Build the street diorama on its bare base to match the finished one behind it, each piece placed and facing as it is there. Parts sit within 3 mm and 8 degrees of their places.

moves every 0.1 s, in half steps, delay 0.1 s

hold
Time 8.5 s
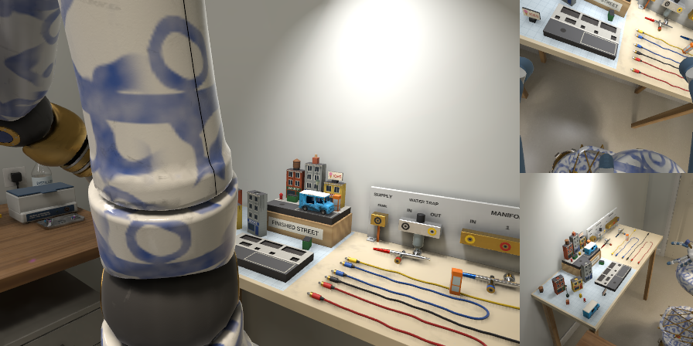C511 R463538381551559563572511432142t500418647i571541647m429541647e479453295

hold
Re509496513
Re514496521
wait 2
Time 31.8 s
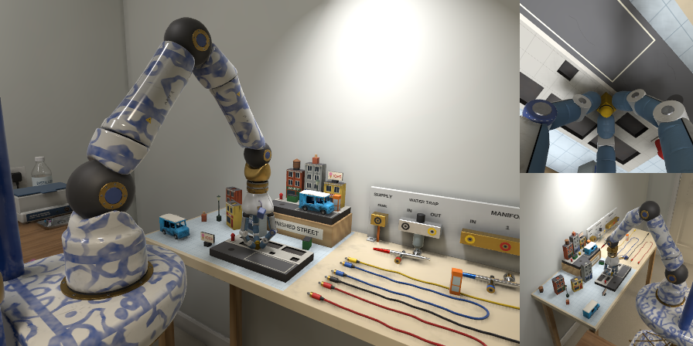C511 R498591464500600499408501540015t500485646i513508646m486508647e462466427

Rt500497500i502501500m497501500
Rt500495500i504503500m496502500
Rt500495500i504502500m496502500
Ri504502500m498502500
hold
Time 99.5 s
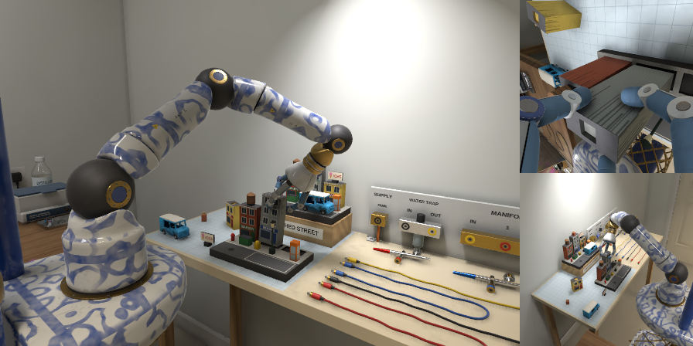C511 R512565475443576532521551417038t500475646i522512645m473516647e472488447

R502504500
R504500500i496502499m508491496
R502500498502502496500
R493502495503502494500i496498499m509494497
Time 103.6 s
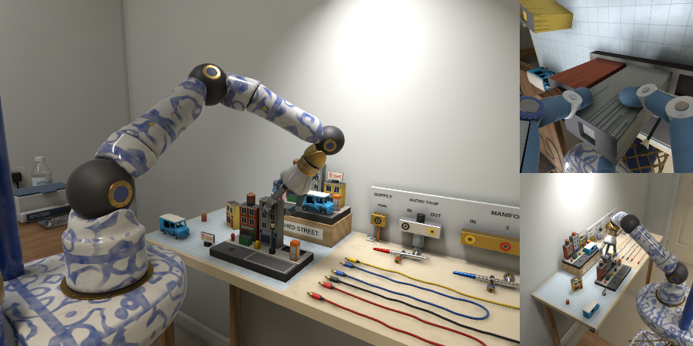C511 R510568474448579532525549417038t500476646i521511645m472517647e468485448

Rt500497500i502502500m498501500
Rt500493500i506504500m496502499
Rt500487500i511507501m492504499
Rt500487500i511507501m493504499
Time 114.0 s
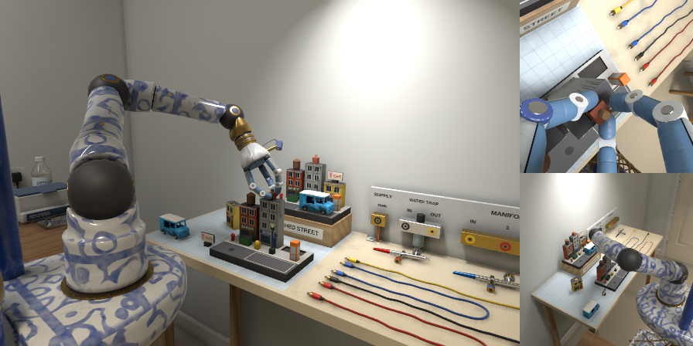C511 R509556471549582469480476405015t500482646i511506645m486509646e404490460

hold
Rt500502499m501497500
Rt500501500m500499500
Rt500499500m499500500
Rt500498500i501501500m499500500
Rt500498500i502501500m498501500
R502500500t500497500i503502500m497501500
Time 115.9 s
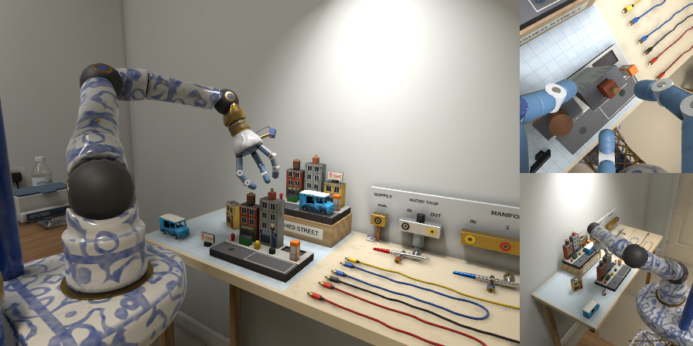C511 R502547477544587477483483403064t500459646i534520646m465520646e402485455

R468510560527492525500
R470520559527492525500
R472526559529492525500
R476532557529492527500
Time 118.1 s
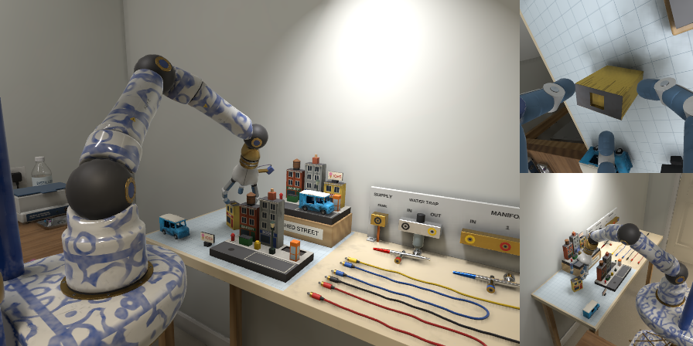C511 R482574518478588542493541409067t500458646i536521646m464521646e435479456

hold
R497518508
R492536517
R488542519
R490538517e496528522
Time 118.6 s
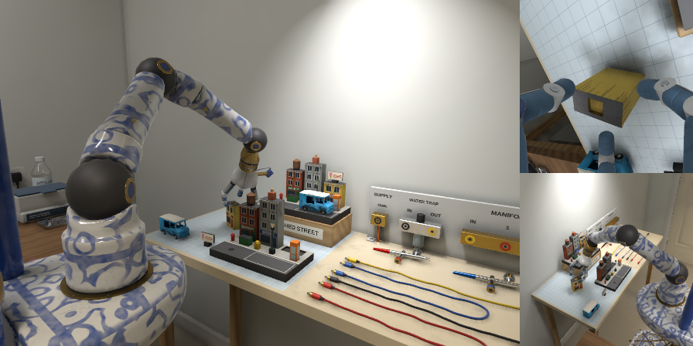C511 R481578519478588541493541409067t500458646i536521646m464521646e435481458

R493526513e496522517
R497514506
R498504500
hold
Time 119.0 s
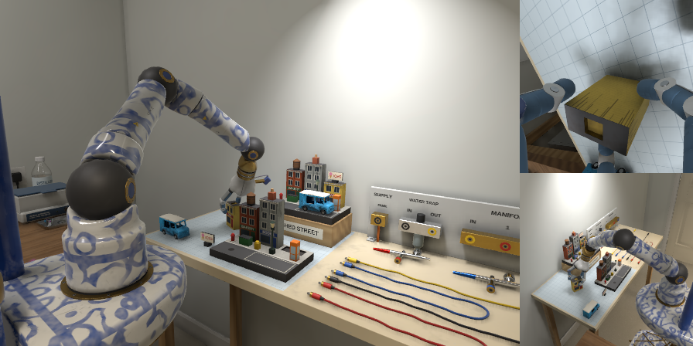C511 R480584522478588541493541409067t500458646i536521646m464521646e435486461

R500500500498500500500
R500500500t500502500i498499500m502499500
Rt500508500i493496500m507496500
Rt500512500i490494500m510494500
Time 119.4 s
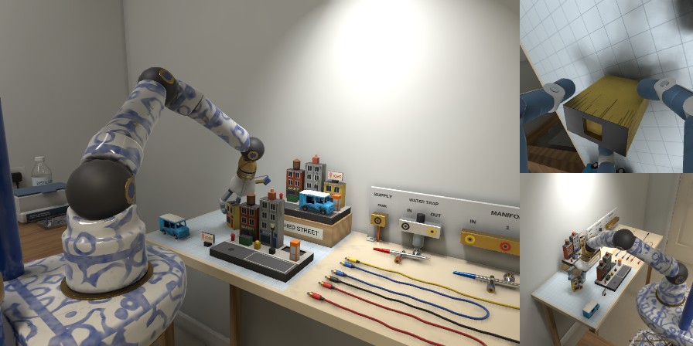C511 R480585522478589541493540409067t500458646i535521646m464521646e435486461

Rt500512500i490494500m510494500
Rt500512500i491494500m510494500
Rt500502500i499499500m502499500
Rt500501499i497499499m505497498
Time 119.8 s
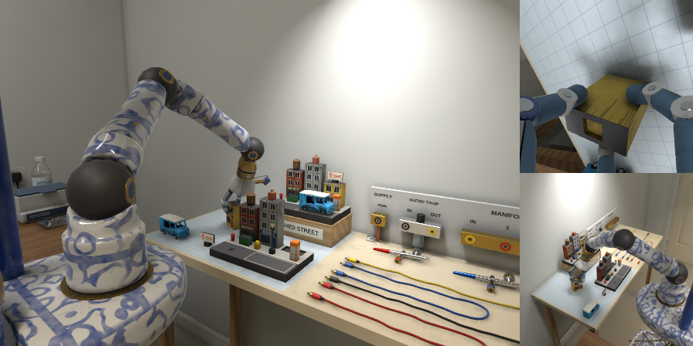C511 R480585522478589541493540409042t500472647i525514646m473515647e434486461

Rt500502498i495499498m507496497
R500498500t500506498i492498498m509495497
R500484500
R500470500
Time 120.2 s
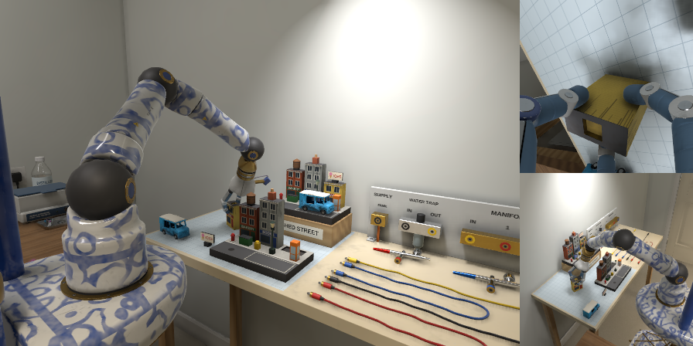C511 R480585522478589541493540409041t500473646i524513646m474515647e434486461

R500464500i494500498m508494497
R500466500
R500480500
R500492500
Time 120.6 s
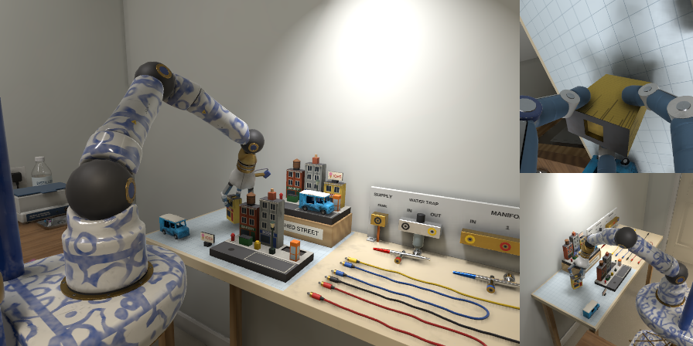C511 R480578522478589541493540409039t500474646i523512646m474516647e434482459

hold
Ri495501499
R504494498
R519470494500496502500
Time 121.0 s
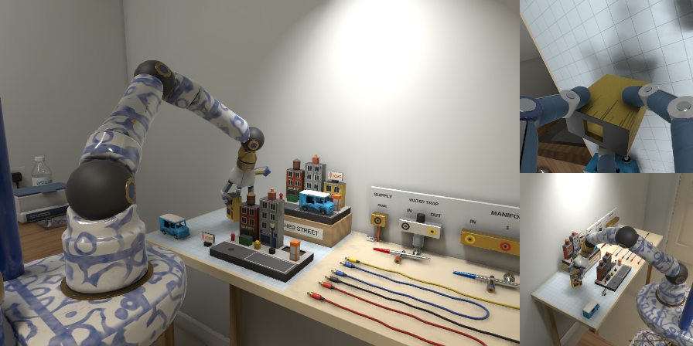C511 R480577522478589541493540409039t500474646i523513646m474516647e433482458

R537444486500492502500i495497498m508495497
R552432477500488502500
R563430470500488504500
R572438461500488504500i495500499e551500489
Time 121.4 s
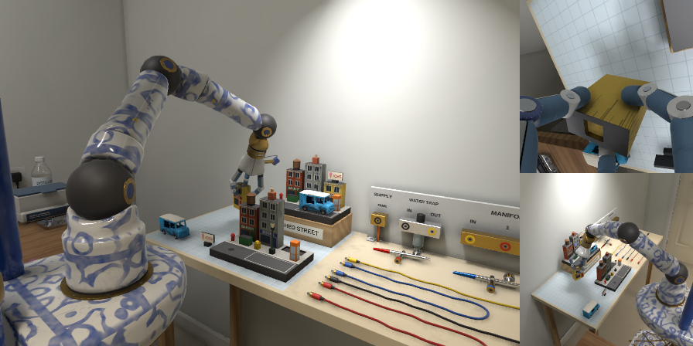C511 R488565519474588539498540408038t500474646i523511645m474516647e439480456

R576446452498486502500e555506490
R577458444498486502500e561508488
R578468440500486504500e565514487
R578480436500488504500
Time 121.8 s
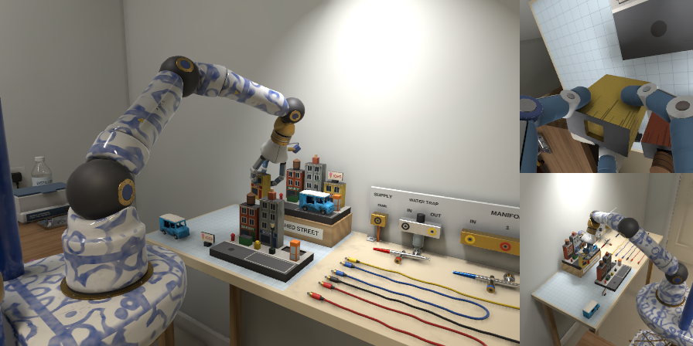C511 R505554508468588536506540408038t500474646i522512645m474516647e451480453

R575490430498488502500m508493497
R573498426498486502500
R569508425500486504500
R563520423500488504500
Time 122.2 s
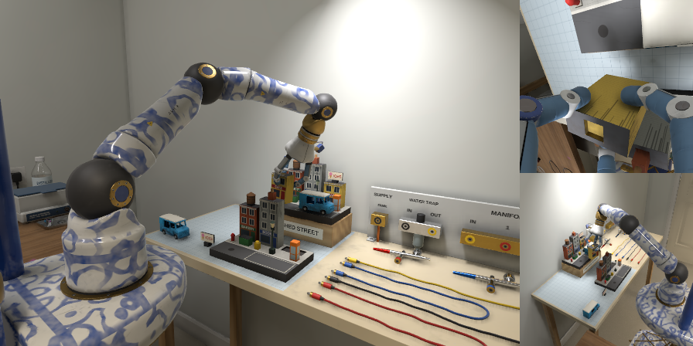C511 R521553492463587532515539409038t500474646i522512645m474516647e465485449

R556530420498488502500
R542542419498488502500e545530485
R528554421498486502500i495501499m508493497
R503564429498486502500
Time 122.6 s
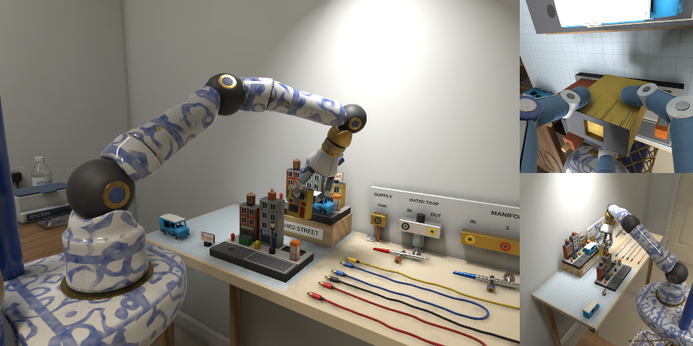C511 R532561474458586528522539411038t500474646i522512645m474516647e478491444

R484572439498488502500
R470564463498490500500i496498499m509495498
R466552483498494500500
R477528494498496500500
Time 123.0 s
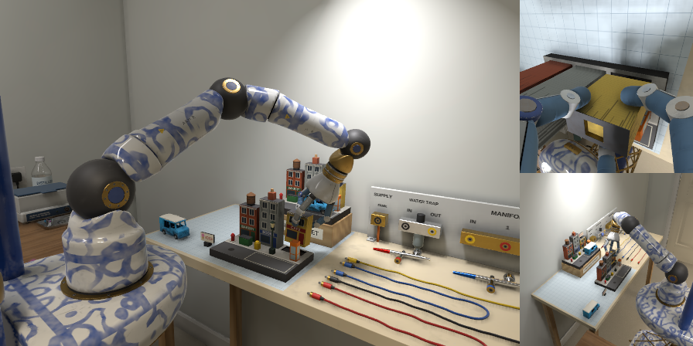C511 R528575463455586524529539413038t500474646i522511646m474516647e480493444

hold
Ri495500498m508494497
hold
hold
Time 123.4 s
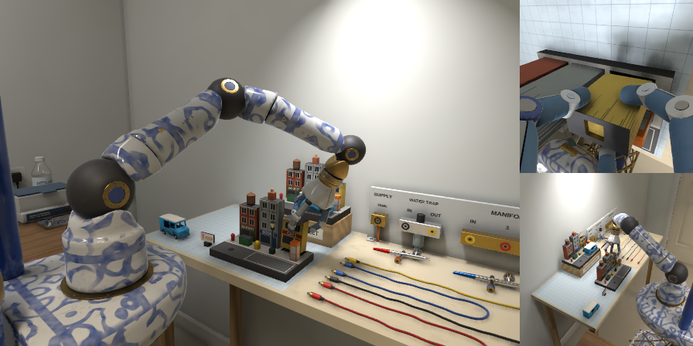C511 R526577463454586522530539413038t500474646i522511645m474516647e479493446

hold
hold
R500498502i495501499m507493497
hold
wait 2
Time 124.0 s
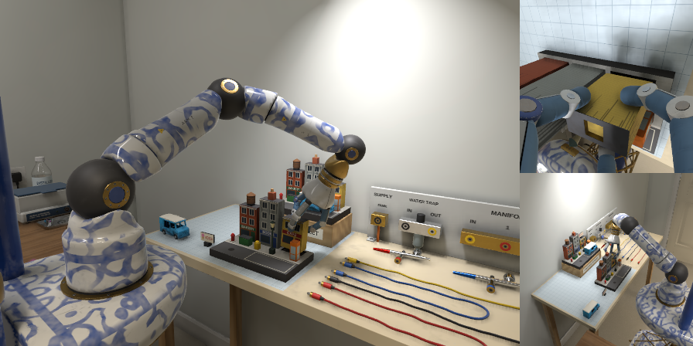C511 R526577463454586522530539413038t500474646i522511645m474516647e479493446

R500504500496500502500
R500508500494498503500
R500508500i496499499m509495497
R500506500
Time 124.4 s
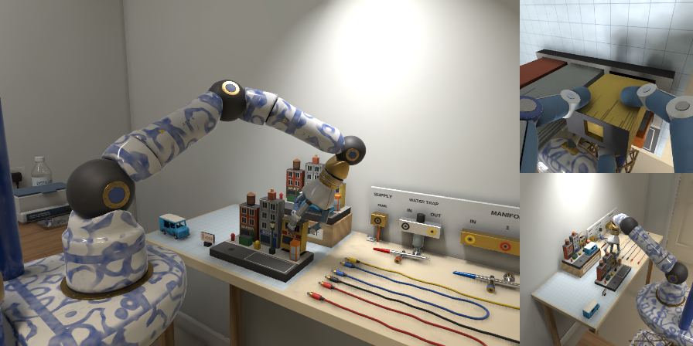C511 R526578463453586520531537412038t500474646i522511645m473516647e479495446

R504504502
R506502501
R502500500502500498500
R496502496503500494500
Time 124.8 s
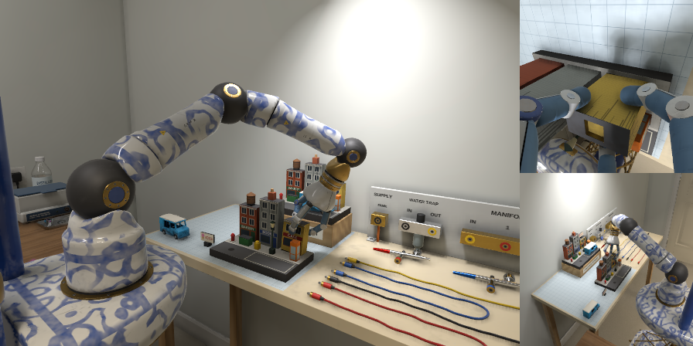C511 R527579463453586520531537412038t500474646i522511645m474516647e480496446

R492506497505500489500
R492508497505500489500
R496504496503500494500i496500499m508493497
hold
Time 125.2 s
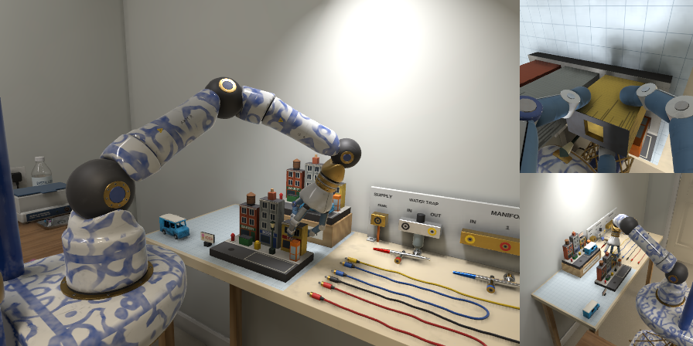C511 R525581463459588523533538413038t500474646i522511645m474516647e477492447

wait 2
Rt500502500i498501500m504497499
Rt500499500i500500501m501500500
Ri501501500m499501500
Rt500498500i502501500m499501500
R498500500t500498500i502502500m498501500
Rt500497500i503502500m498501500
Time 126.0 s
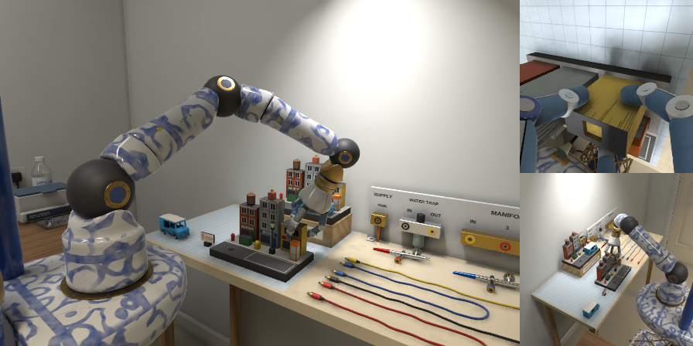C511 R525581463459588523533538414041t500472646i523511645m471516648e477492446

Rt500491500i508506500m494503499
Rt500490500i510507501m494503499
Rt500492500i508506501m496503499
Ri505504501
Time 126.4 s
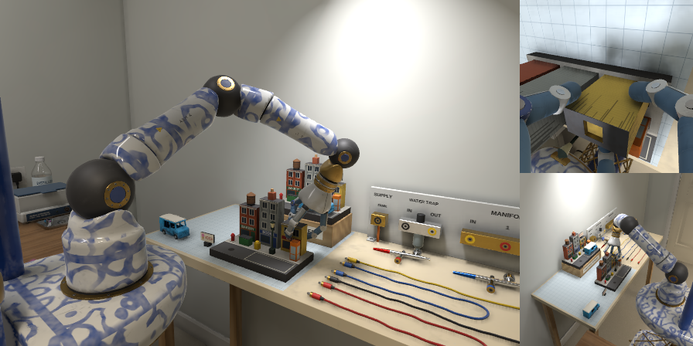C511 R525581463459588523533538414058t500463646i531517646m466519647e477492447

hold
hold
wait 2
R508484495e500500500
R515466490e503496494
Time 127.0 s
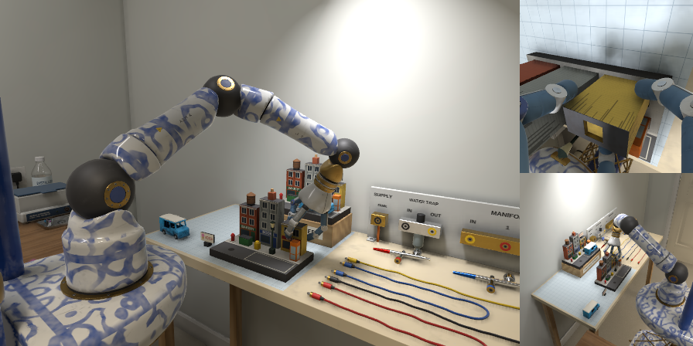C511 R525580463459588523533538414063t500460646i534519647m465520646e477492447

R521456488e507492487
R520450484e506488483
R505444469500500498500e490472483
R482440458500500496500
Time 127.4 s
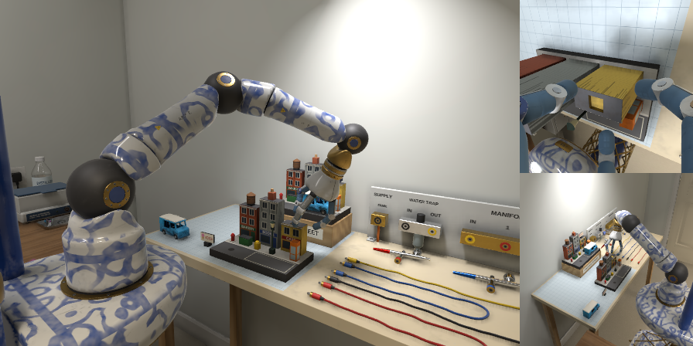C511 R529570459460589523533538414064t500460646i534519647m465520646e477490444

R453444456497498494500
R428458465497496494500t500502500i497499500m502498500
R409472479495496494500t500508500i492496500m507496500
R399486494495496494500t500511500i489494500m510494500
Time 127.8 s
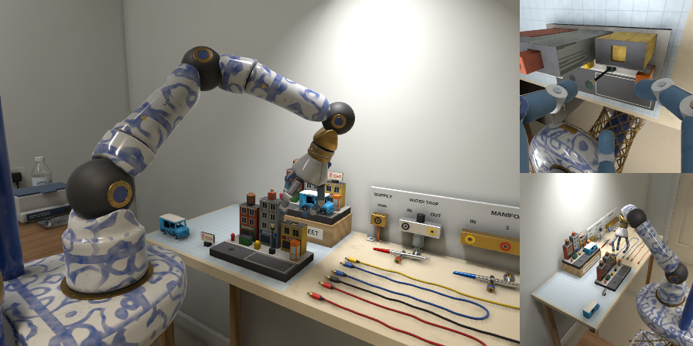C511 R518560451464591522536535414061t500462646i533519647m466520646e467477440

R398500508495496494500t500511500i489494500m510494500
R401508516495498494500t500511500i490494500m510494500e415458478
R402514522497498494500t500504500i495497500m504498500e421464476
R403520530497496494500t500504500i496498500m504498500
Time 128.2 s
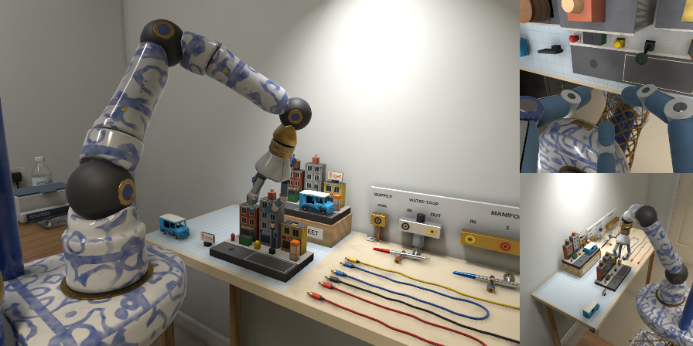C511 R496560453468593519539531413033t500476646i520512647m478513647e447465435

R407524535495496494500t500501500i497498499m503499499
R411528539495498494500t500505499i493496497m507496498
R418534544498498496500t500500501i499499500m500499500
R425540552500498496500t500502499i497498499m503498499
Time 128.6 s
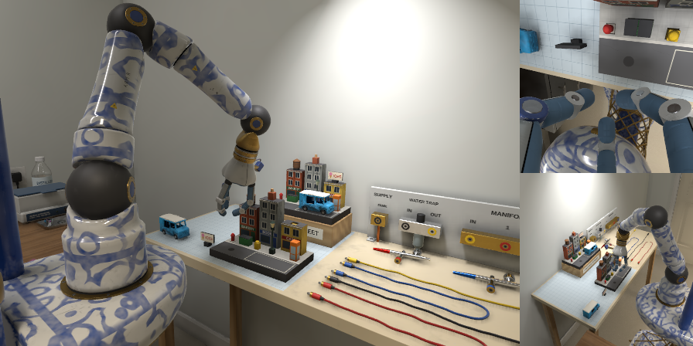C511 R476566460472595516542527414023t500479646i515509645m483510645e433459429

R436546559499498494500t500500501i503502501m499500501
R448548564497498492500e464526546
R474548565497498494500
R496544559500498496500
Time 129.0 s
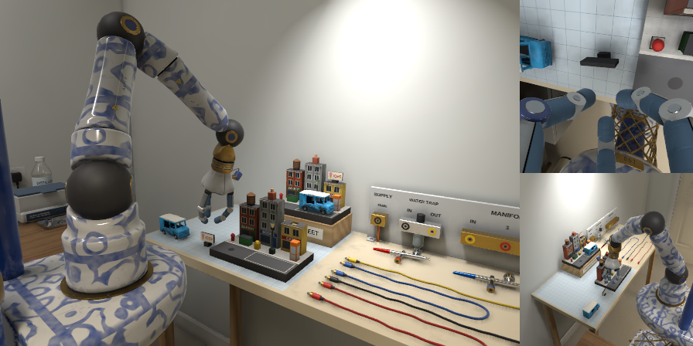C511 R464576473476596513545523414025t500479647i517510646m482510646e425462434

R505528534
R503508512
hold
hold
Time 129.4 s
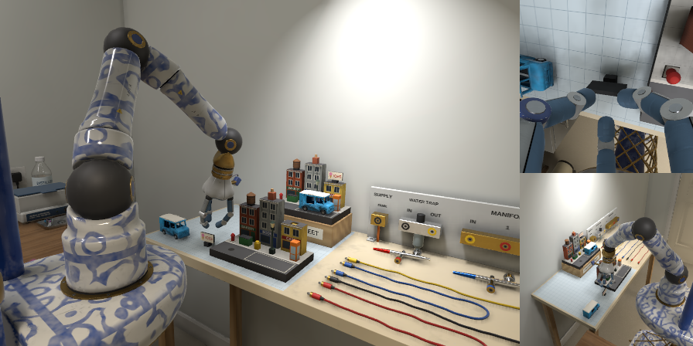C511 R464581480478597513546522414025t500479647i518511646m482510646e424467443

R496518502
R492538505
R490544505
R490540505
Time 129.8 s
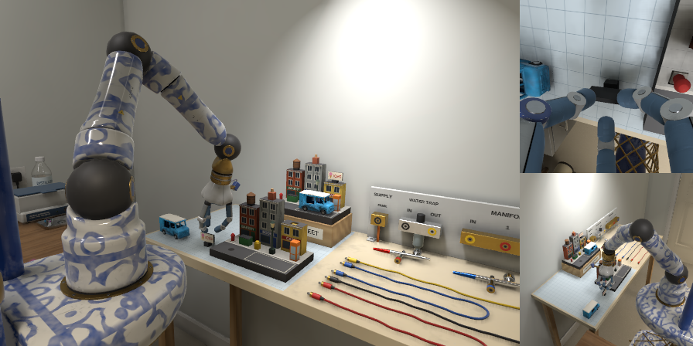C511 R463587480478597513546522414025t500479647i518511646m482510646e424469445

R492528503
R496514502
R500506500
hold
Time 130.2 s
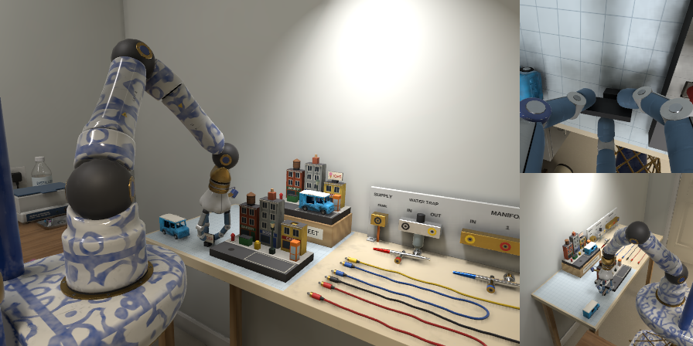C511 R461592481478597513546522414025t500479647i518511646m482510646e425472449

hold
Rt500504499i498499500m502499500
Rt500506499i497498500m504498500
Ri496498500m504498500
Rt500504500i496498500m504498500
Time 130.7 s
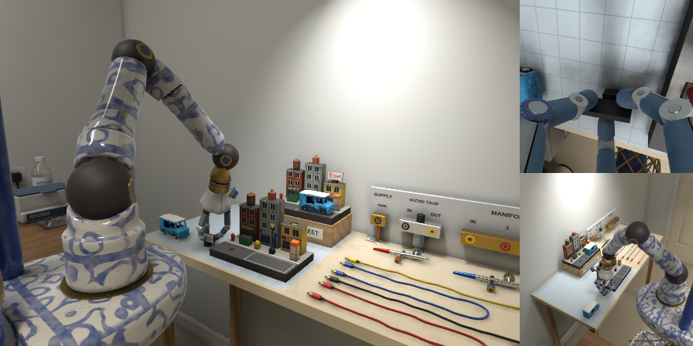C511 R462592481478597513546523414021t500483646i517510646m483509647e425472449

Rt500504500i496498500m504498500
Rt500504500i496497500m504498500
Rt500504500i496497500m504498500
Rt500499500i500499500m501499499
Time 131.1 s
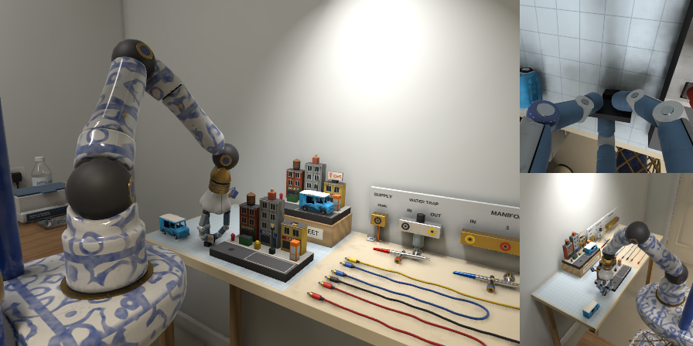C511 R462592481478597513546523414011t500488646i512507647m488507647e425472449

Rt500502499i497499498m505497497
hold
R500496500t500504498i496499498
R500484500t500503499
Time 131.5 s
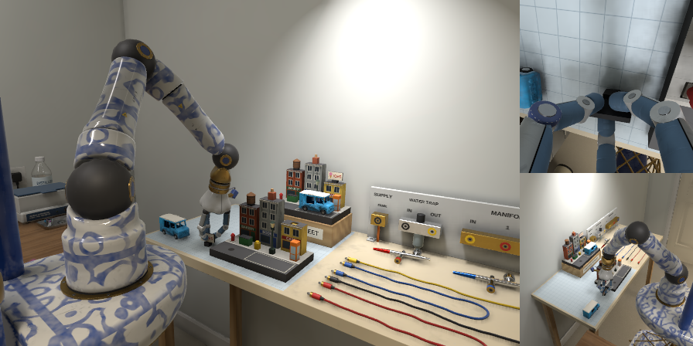C511 R462592481478597513546523414008t500489646i511505646m489507646e425472449

R500472500i497500499
R500466498m504497498
R500468500
R500480500
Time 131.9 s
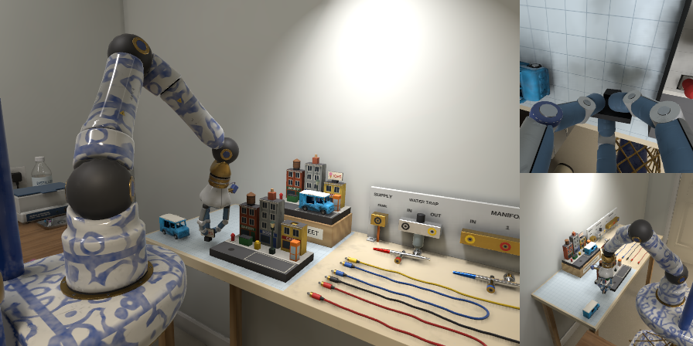C511 R461587481478597513546523414007t500490646i510505646m489507646e424469445

hold
hold
hold
R497480474498502502500
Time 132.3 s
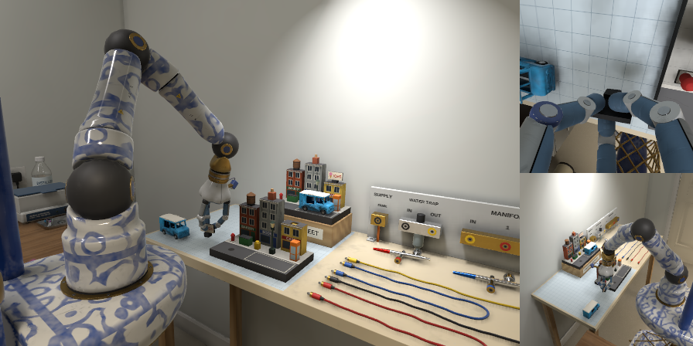C511 R461585481478597513546523414007t500490646i510505646m489507646e424468444

R497458450498502504500e495468452
R516448436499502506500
R538448436499504506500
R560448442499504508500
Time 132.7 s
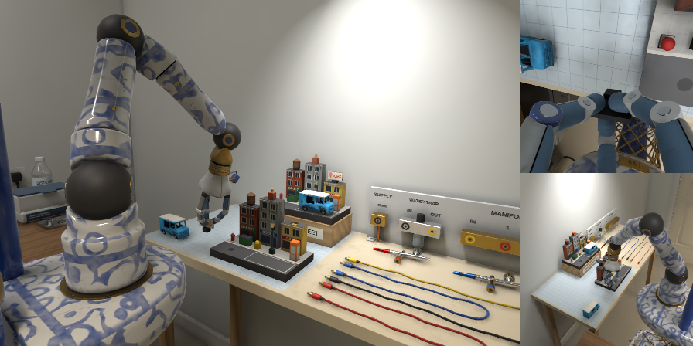C511 R463576470475596513544524413007t500490646i510505646m489507646e424463436

R571452447497502508500i498501500m504496498
R580460456497502506500
R585464463497504506500
R589468469497504508500
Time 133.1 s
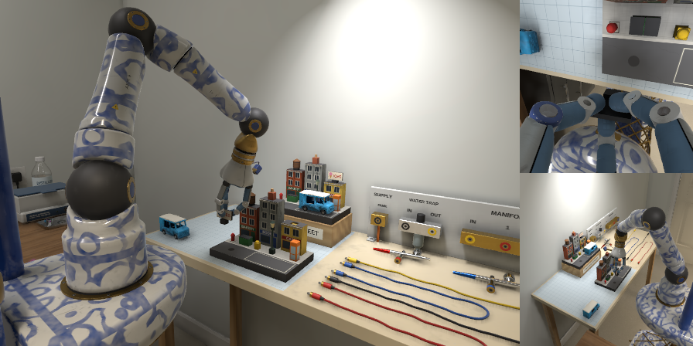C511 R479566460470594513540525412008t500490646i510506646m488507647e432460431

R594472472499504508500e560532540
R596476478499504506500
R595480486499504506500
R598488494499504508500
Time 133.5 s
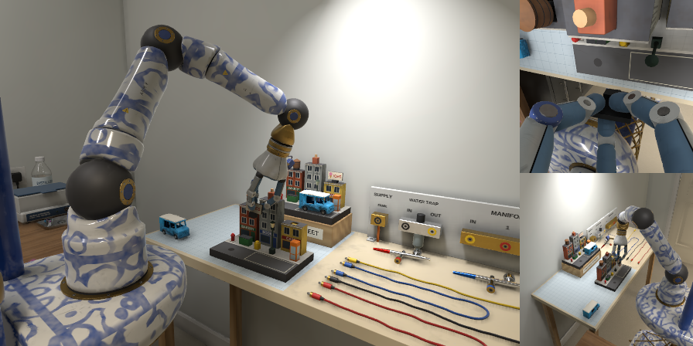C511 R499560455465593513536526410008t500490646i510506646m488507647e446467439

R599494504499504508500
R595506521501504506500
R582518532501504506500
R552530535
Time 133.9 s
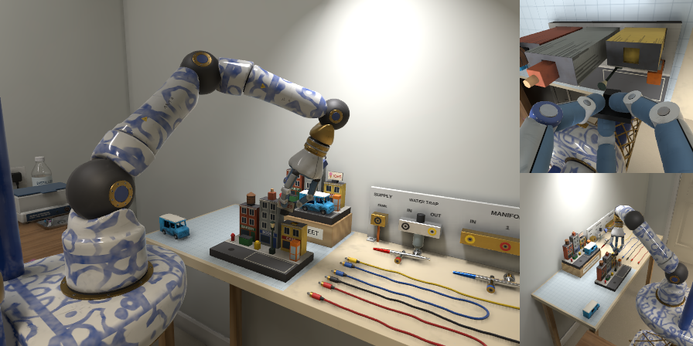C511 R520559457459590513532527409008t500490646i510506646m488507647e465479444

R521534532502502502500
R506522521
hold
hold
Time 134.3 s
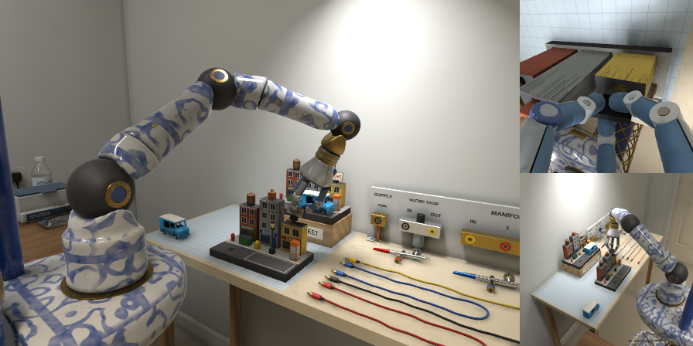C511 R525565462458590514530528409008t500490646i510506646m488507647e474488446

hold
R498504500498498498500
R498508500498496496500
R498508502
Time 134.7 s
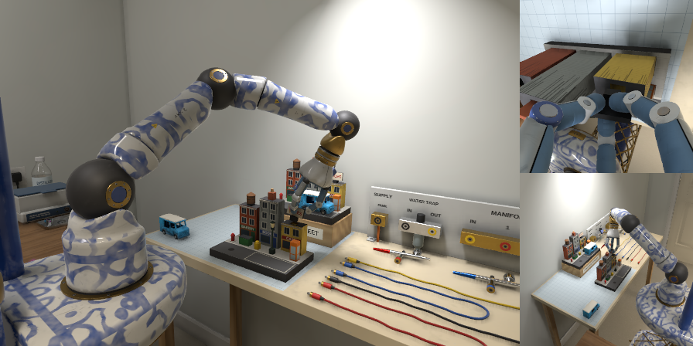C511 R525566462459590513531527409008t500490646i510506646m488507647e473488446

R500506500
R504504500
R504502502500500498500
R500500500501500490500
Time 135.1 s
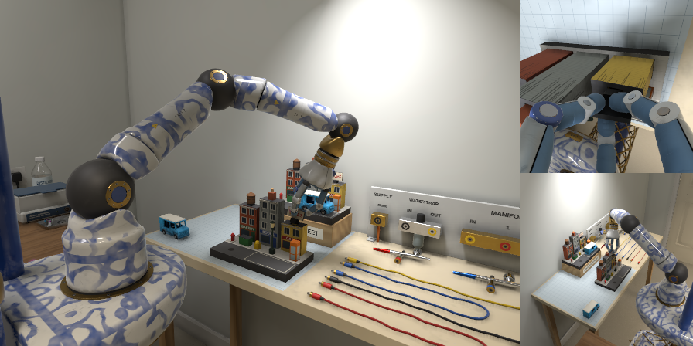C511 R526567462459591512532527409008t500490646i510506646m488507647e473488447

R494500499502500484500
R488504499504500478500e451470509
R488506499503500474500
R492502499502500482500
